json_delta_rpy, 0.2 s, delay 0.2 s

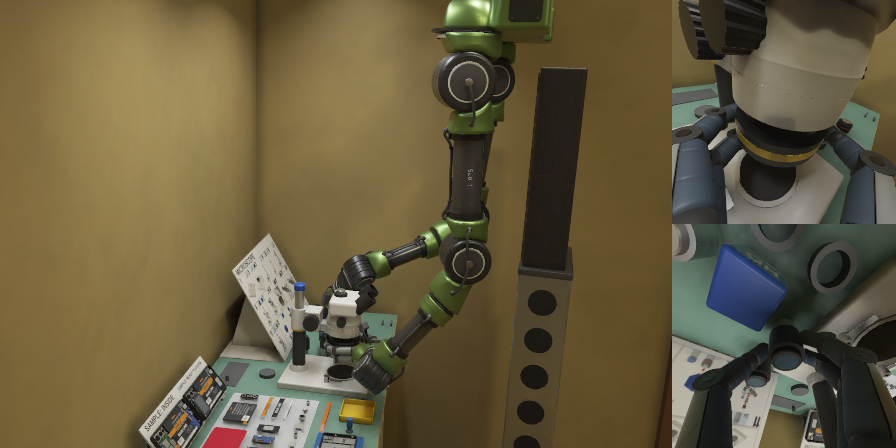R 456 -35 836, 17 19 -97, -77 64 -1, 29, tips 0 -23 145, 12 24 146, -12 23 146. L 363 77 884, 77 -62 -16, -61 -78 10, 71, tips 0 47 146, 12 -52 147, -12 -32 146. Base. Camera -105 1579 1591, 31 -92 -23, -95 -32 3

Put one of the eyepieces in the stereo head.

{"right": {"position": {"x": -37.6, "y": -3.6, "z": 30.9}, "rotation": {"roll": -2.3, "pitch": -3.9, "yaw": 7.9}, "grip": 0.12, "thumb": {"thumb_x": 0.0, "thumb_y": 3.5, "thumb_z": -1.9}, "index": {"index_x": 0.0, "index_y": -3.6, "index_z": -1.1}, "middle": {"middle_x": 0.0, "middle_y": -3.7, "middle_z": -1.2}}, "left": {"grip": 0.45}}
